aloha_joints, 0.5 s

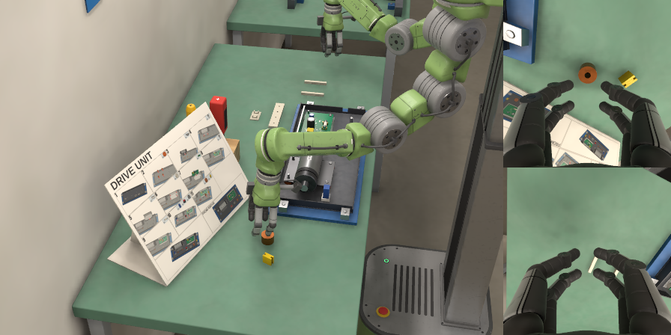R joints 32 -11 61 67 110 160 -34, 426 -411 117, 0 1 -100, -36 93 1, 19, tips 18 -18 146, 18 18 147, -18 17 147, -18 -17 146. L joints 34 4 49 51 142 119 35, 508 473 64, 13 4 -99, -33 94 -1, 40, tips 18 28 147, 18 -28 147, -18 -28 147, -18 28 146. Torso joints 776. Base. Camera 247 1752 1246, 17 -78 -61, -98 -20 -2
[0.593, 0.078, 0.852, 0.890, 2.477, 2.080, 0.618, 0.32, 0.018, 0.028, 0.147, 0.018, -0.028, 0.147, -0.018, -0.028, 0.147, -0.018, 0.028, 0.146, 0.563, -0.197, 1.056, 1.175, 1.918, 2.796, -0.594, 0.15, 0.018, -0.018, 0.146, 0.018, 0.018, 0.147, -0.018, 0.017, 0.147, -0.018, -0.017, 0.146, 0.776, 0.000, 0.000, 0.000]

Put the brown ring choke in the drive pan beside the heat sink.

[0.593, 0.078, 0.853, 0.890, 2.476, 2.081, 0.619, 0.31, 0.018, 0.028, 0.147, 0.018, -0.028, 0.147, -0.018, -0.028, 0.147, -0.018, 0.028, 0.146, 0.613, -0.145, 1.017, 1.168, 1.919, 2.784, -0.551, 0.15, 0.018, -0.018, 0.146, 0.018, 0.018, 0.147, -0.018, 0.017, 0.147, -0.018, -0.017, 0.146, 0.776, 0.000, 0.000, 0.000]
